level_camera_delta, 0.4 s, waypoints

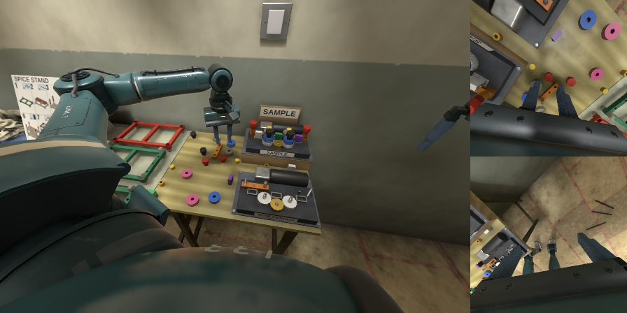R 458 217 226, 0 100 0, 81 0 -58, 110. L -42 349 453, 0 100 0, -97 0 -24, 32. Base. Camera 479, 0 69 72, 100 0 0

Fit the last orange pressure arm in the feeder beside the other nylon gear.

R500500500 L464550566501557500500
